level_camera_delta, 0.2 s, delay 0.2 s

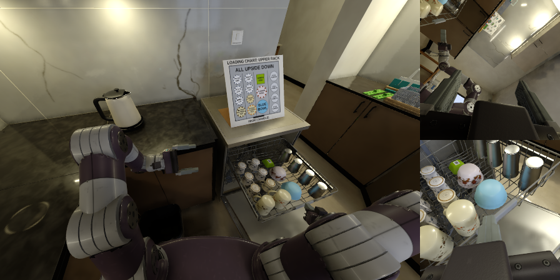R 478 708 277, 20 62 76, 97 1 -25, 0. L -67 462 381, 99 -2 12, -9 -84 53, 94. Base. Head 0 43. Camera 1416, 0 68 73, 100 0 0

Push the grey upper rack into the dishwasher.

R505552472500505500500 L500500500500500500500 B500500500
